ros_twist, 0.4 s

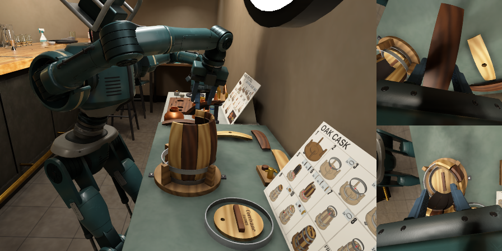R 424 21 297, -28 17 -95, 87 46 -17, 46. L 330 311 176, 13 -32 -94, 48 85 -22, 50. Base. Camera 705 -790 531, -35 87 -36, 92 38 4

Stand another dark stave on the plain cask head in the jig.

right_twist: {linear: {x: 0.043, y: 0.101, z: 0.034}, angular: {x: 0.15, y: 0.61, z: -1.13}}
right_gripper: {position: 0.046}
left_twist: {linear: {x: 0.143, y: -0.103, z: 0.107}, angular: {x: -0.08, y: -0.73, z: -0.89}}
left_gripper: {position: 0.040}
cmd_vel: {linear: {x: 0.000, y: 0.000}, angular: {z: 0.000}}
